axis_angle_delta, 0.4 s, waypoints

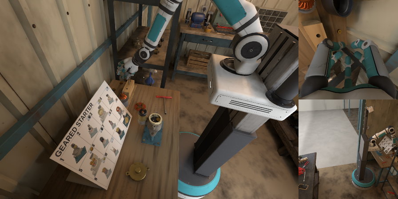R 673 -56 964, 65 -7 -76, 45 -77 45, 36, tips 0 -26 147, 25 -8 147, 15 21 147, -16 21 147, -24 -8 147. Camera 325 665 1498, 14 -70 -70, -96 -27 8

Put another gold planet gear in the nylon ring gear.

position: 7.0 -0.7 -7.9; rotation: 0.13 0.99 -0.08 26.0; gripper: 3.6; thumb: 0.0 0.0 0.0; index: 0.1 -0.1 0.0; middle: 0.0 0.0 0.0; ring: 0.0 0.0 0.0; little: 0.0 -0.1 0.0
